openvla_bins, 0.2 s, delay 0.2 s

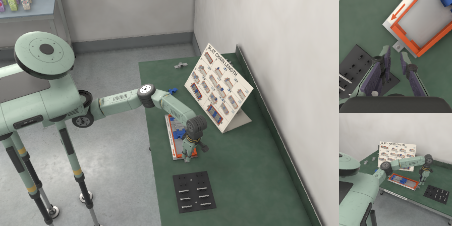R 90 201 1729, -11 62 78, 60 -58 54, 20. Base. Camera 2349, -1 -68 -73

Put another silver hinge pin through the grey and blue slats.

131 141 115 132 177 180 43 128 128 128
